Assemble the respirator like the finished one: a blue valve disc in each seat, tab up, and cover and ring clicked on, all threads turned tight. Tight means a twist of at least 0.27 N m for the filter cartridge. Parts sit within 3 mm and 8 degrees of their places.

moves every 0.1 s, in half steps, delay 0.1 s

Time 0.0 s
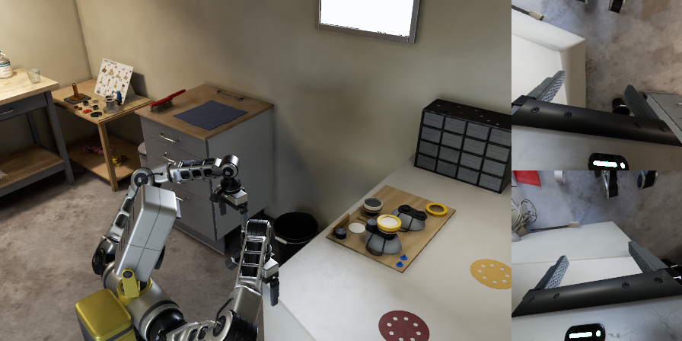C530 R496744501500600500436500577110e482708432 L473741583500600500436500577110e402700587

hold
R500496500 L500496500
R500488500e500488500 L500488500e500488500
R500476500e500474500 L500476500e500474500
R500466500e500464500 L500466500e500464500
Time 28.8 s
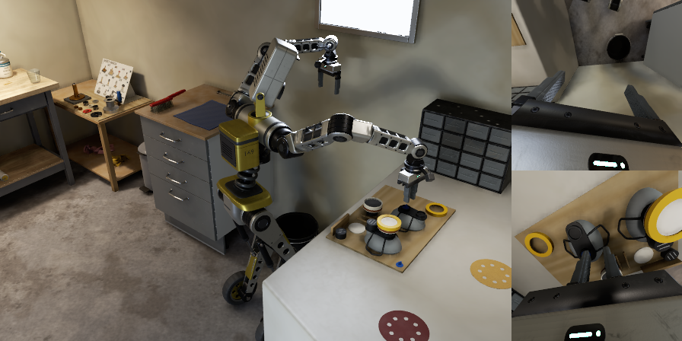C530 R637751624501600500420500440024e568673622 L578698778500600500449500586110e509656793

R464506399500518502500
R464506399500520500500
R466506398500520500500
R466506398498520502500
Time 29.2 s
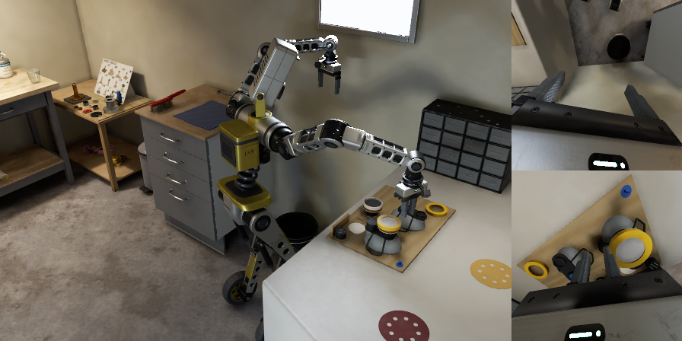C530 R629752602500600501412501453024e561675615 L578698777500600500449500586110e509656793

R466512400498518502500
R469524405500518500500
R475552422500518500500
R480576444498516500500
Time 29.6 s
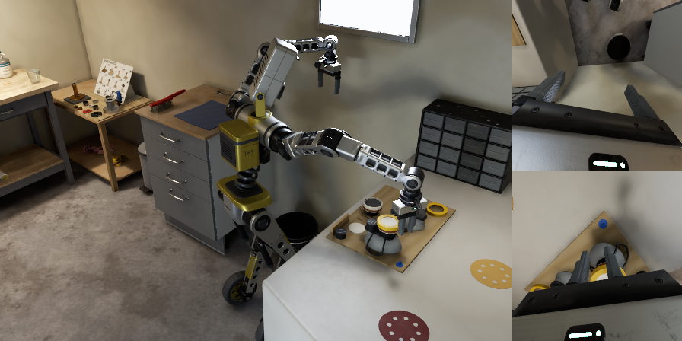C530 R621756577500600501405501468027e559681610 L578698777500600500449500586110e509656793

R490580471498514500500
R498568491498512500500
R500548498498508502500
R500530500
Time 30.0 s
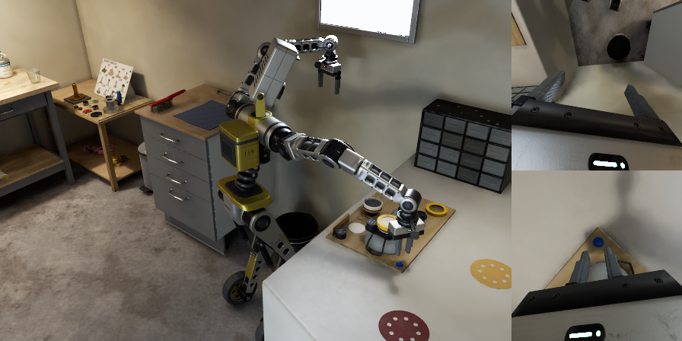C530 R619773572500600500403500477027e562690607 L578698777500600500449500586110e509656793

R500516500500500500500
R500508500
hold
hold
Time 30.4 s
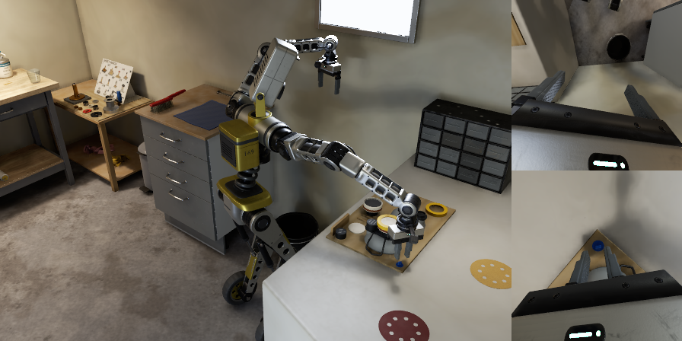C530 R619776572500600500403500478027e563692607 L578698777500600500449500586110e509656793

R500500500
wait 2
R497514503500504500500
R494528507500508500500
R497532505500508500500
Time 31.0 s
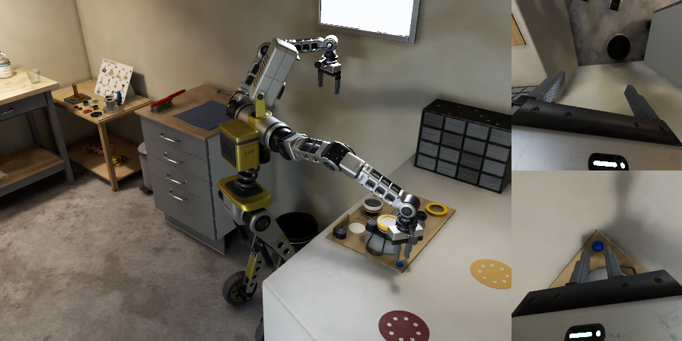C530 R619778572500600500402500480027e563693607 L578698777500600500449500586110e509656793

R500526502
R498518500500502500500
R498510498
R500504500
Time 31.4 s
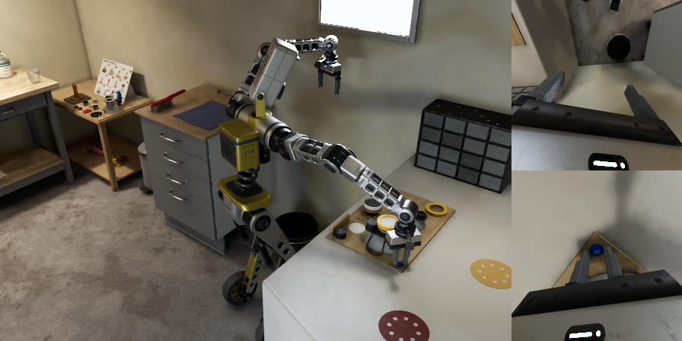C530 R618783572500600500401500483027e564695606 L578698777500600500449500586110e509656793

hold
hold
R500500500500500500482
hold
hold
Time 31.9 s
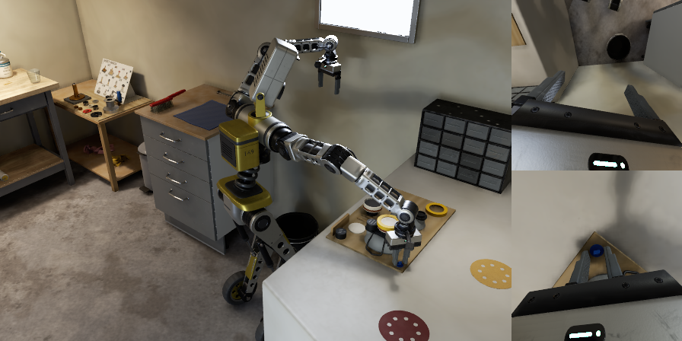C530 R618783572500600500401500483027e564695606 L578698777500600500449500586110e509656793

hold
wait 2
R500484500
R500464500500498500500
R503442503500490500500
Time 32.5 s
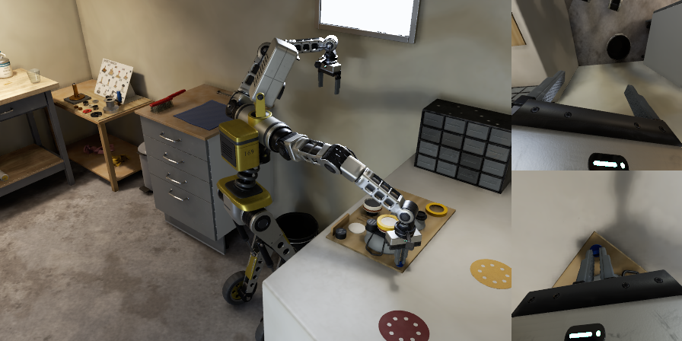C530 R618782572500600500401500483011e563694606 L578698777500600500449500586110e509656793

R506428510500484500500
R518424529500482500500
R530430550500480500500
R540450567500480500500
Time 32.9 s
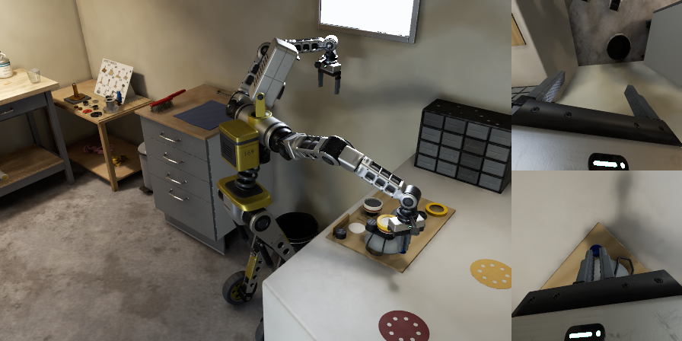C530 R620768576500600500404500473011e561687608 L578698777500600500449500586110e509656793

R547470581502480500500
R552484586502478500500
R554488586500478500500
R552488586500478500500
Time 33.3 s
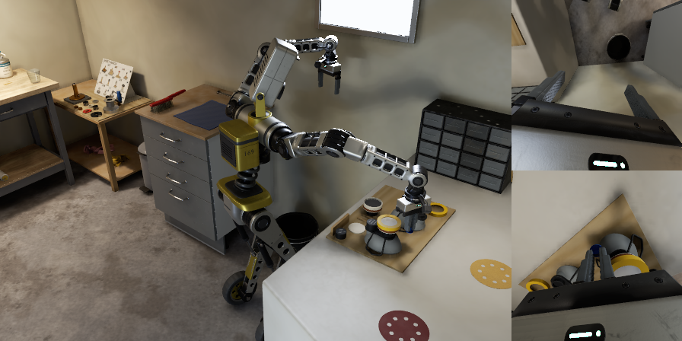C530 R630759592500600500409500458011e564682612 L578698777500600500449500586110e509656793

R552488586500478500500
R552488586500478498500
R550490585502480498500
R545496574502480500500
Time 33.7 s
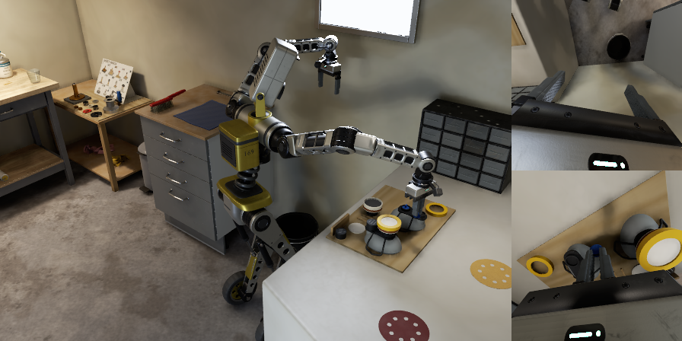C530 R642757611500600499418499443011e572683618 L578698777500600500449500586110e509656793

R538502558500480500500
R526510541500482498500
R515516524502486498500
R506518510
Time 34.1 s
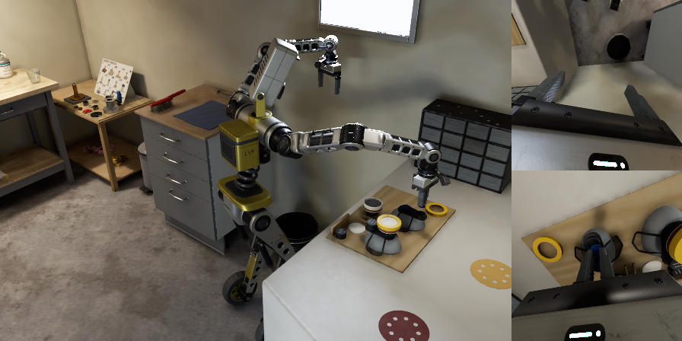C530 R650757625500600499427499431011e580684625 L578698778500600500449500586110e509656793

R502516500
R500510500
R500506500
hold
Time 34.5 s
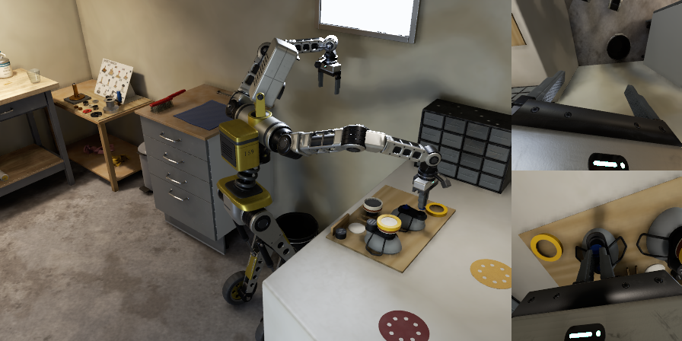C530 R650761626500600500429500429011e581685625 L578698777500600500449500586110e509656793

hold
hold
R500510502
R500518502
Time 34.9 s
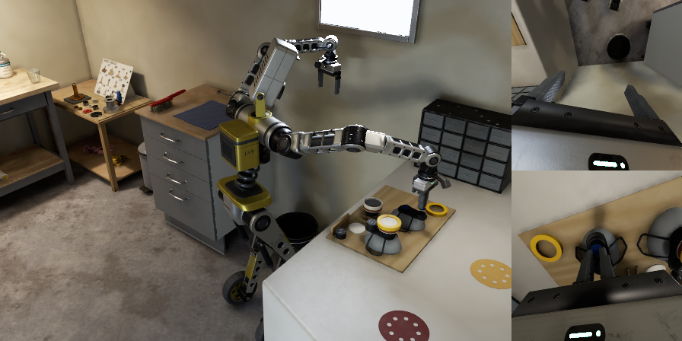C530 R651761626500600500429500429011e581686625 L578698777500600500449500586110e509656793

R500520502
R500520500
R500518500
R500514500
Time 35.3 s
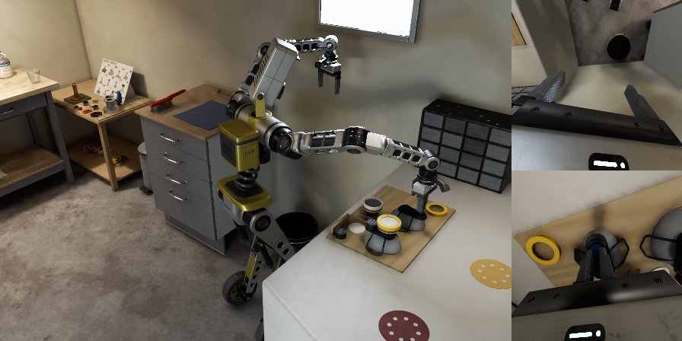C530 R650766626500600500429500429011e582687625 L578698777500600500449500586110e509656793

R500512500
R500508500
R500504500
hold
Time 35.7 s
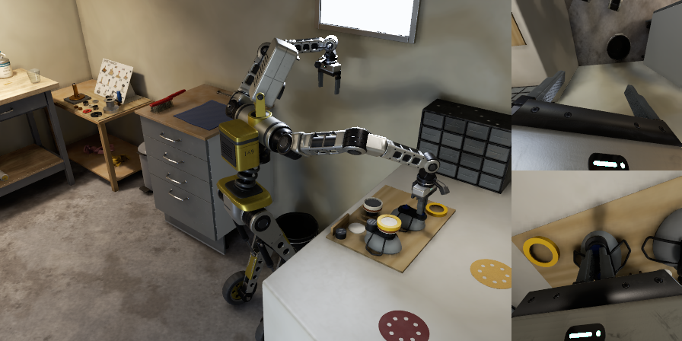C530 R650768626500600500429500429011e583688625 L578698777500600500449500586110e509656793

hold
R500500500500500500513
hold
hold
hold
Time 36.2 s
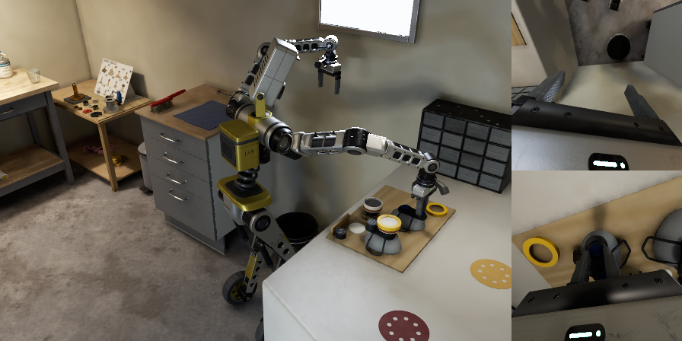C530 R650768626500600500429500429024e583688625 L578698777500600500449500586110e509656793

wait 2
R500482500
R494464499
R472456496
R446460492498500500506
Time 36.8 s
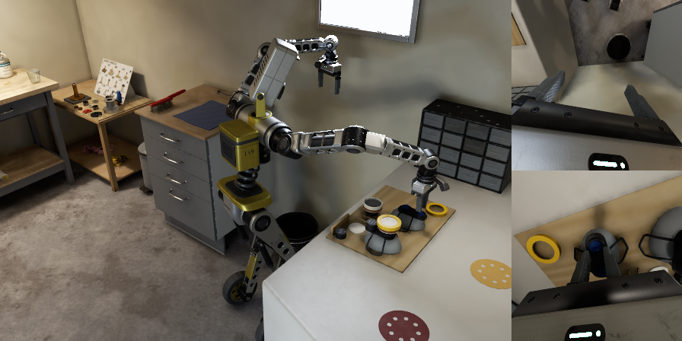C530 R649763626500600500429500429024e581686625 L578698778500600500449500586110e509656793

R421476488e432454466
R405492486500500500506e423450470
R397502485e419452475
R395506484500500502507
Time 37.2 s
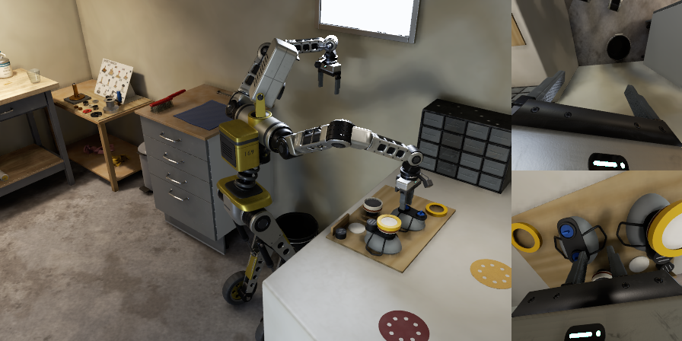C530 R631759624501600500429501429036e567677618 L578698778500600500449500586110e509656793

R395506484
R397506485500500502507
R397506483
R397506483500500500507
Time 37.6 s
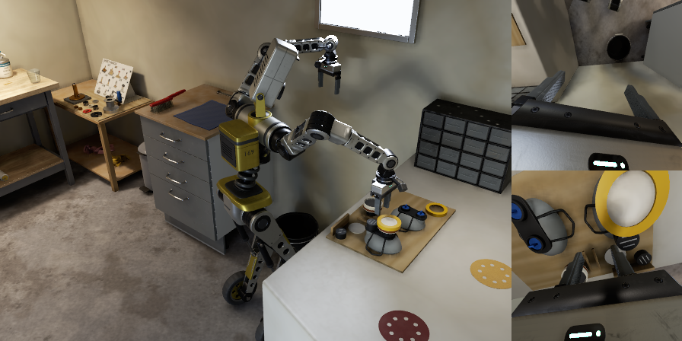C530 R608760620500600500429500429050e549667615 L578698777500600500449500586110e509656793

R397506485e416480499
R403506486e410500488
R423510488e430506490
R443514491e453504497
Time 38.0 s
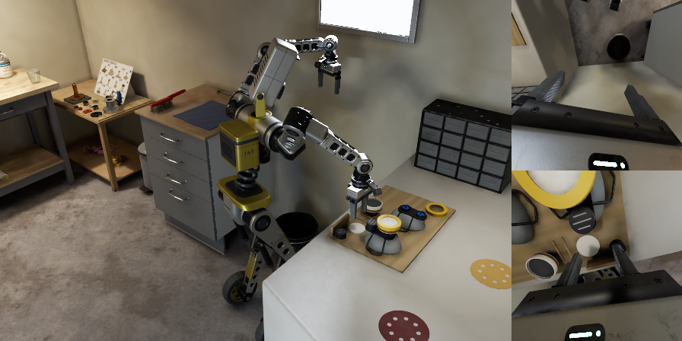C530 R586762617501600500429501429057e530663615 L578698777500600500449500586110e509656793

R453516491e450524484
R457518492e429562461
R464530494e449562464
R474544496e488532481
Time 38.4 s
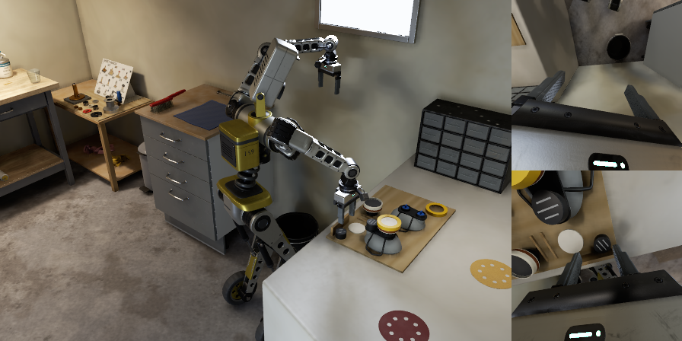C530 R576766615501600500429501429057e517670610 L578698777500600500449500586110e509656793

R488540499500500502500
R496526499
R500516498
R500510500
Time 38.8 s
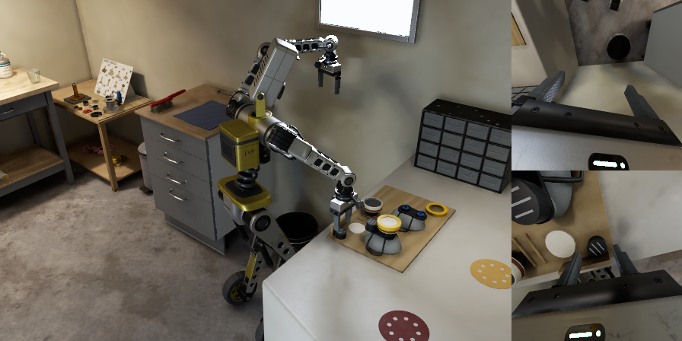C530 R573773615500600500429500429057e516674607 L578698778500600500449500586110e509656793

hold
hold
hold
R497516503
R496532507
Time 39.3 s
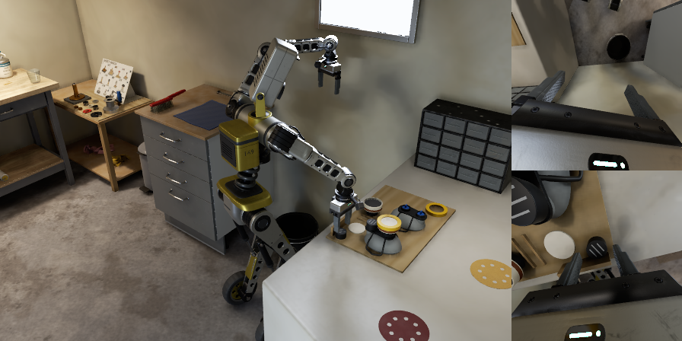C530 R573774615500600500429500429057e517674607 L578698777500600500449500586110e509656793

R499534506
R500528502
R500520498
R500512500
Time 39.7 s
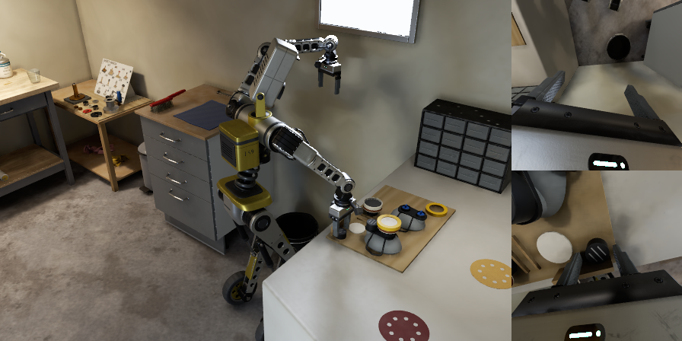C530 R573781616500600500429500429057e522676605 L578698777500600500449500586110e509656793

R500506500
hold
hold
R500500500500500500481
